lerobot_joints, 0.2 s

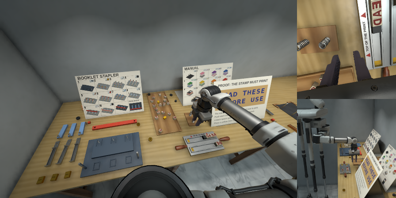R joints 87 97 -94 111 -86 84 98, 638 -249 887, 0 -2 -100, -96 -27 0, 28. Torso joints 623. Base. Camera 252 7 1419, 72 6 -69, 8 -100 0
{"j1.pos": 86.8, "j2.pos": 97.0, "j3.pos": -93.9, "j4.pos": 110.9, "j5.pos": -86.1, "j6.pos": 84.4, "j7.pos": 98.0, "grip.pos": 25, "t1.pos": 623.2, "forward.pos": 0.0, "left.pos": 0.0, "turn_left.pos": 0.0}

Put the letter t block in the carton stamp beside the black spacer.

{"j1.pos": 77.6, "j2.pos": 98.4, "j3.pos": -93.0, "j4.pos": 106.0, "j5.pos": -85.4, "j6.pos": 85.4, "j7.pos": 101.3, "grip.pos": 25, "t1.pos": 623.0, "forward.pos": -0.1, "left.pos": 0.0, "turn_left.pos": 0.0}
